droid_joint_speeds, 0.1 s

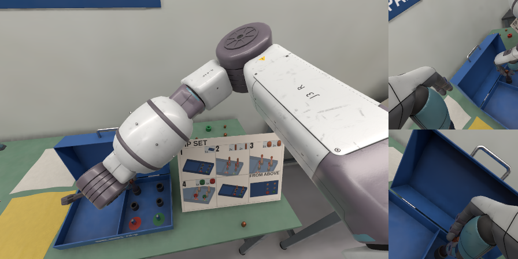R joints 122 2 -119 118 -132 81 -56, 531 190 105, 5 -2 -100, 100 6 5, 5, tips 21 45 153, 30 67 154, 5 75 154. L joints 79 110 -52 125 108 -51 -10, 487 496 357, 1 1 -100, -90 44 -1, 119, tips 22 14 152, 30 -130 154, 6 -130 154. Torso joints 480. Base. Head -10 42. Camera 198 -14 650, 73 -13 -67, -17 -98 0

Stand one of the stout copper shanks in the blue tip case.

[-0.03, -0.01, -0.02, -0.02, -0.03, -0.01, 0.01, 1.00, 0.000, 0.000, 0.000, 0.000, 0.000, 0.000, 0.000, 0.000, 0.000, 0.00, 0.00, 0.00, 0.00, 0.00, 0.00, 0.00, 0.00, 0.000, 0.000, 0.000, 0.000, 0.000, 0.000, 0.000, 0.000, 0.000, 0.000, 0.000, 0.000, 0.00, 0.00, 0.00]
